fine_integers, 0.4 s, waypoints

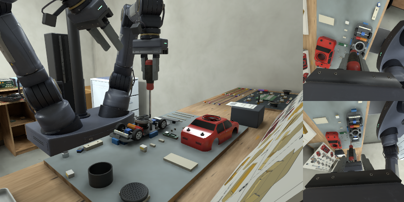R 425 -136 323, 1 67 -74, -100 1 1, 48. L 444 4 226, 0 0 -100, -99 -16 0, 29. Base. Camera 882 -495 298, -64 74 -23, 76 65 -1
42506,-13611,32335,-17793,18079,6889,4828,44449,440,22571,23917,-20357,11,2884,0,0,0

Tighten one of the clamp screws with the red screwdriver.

42491,-13614,32341,-17795,18080,6885,4828,44588,503,21857,23900,-20381,36,0,0,6,3
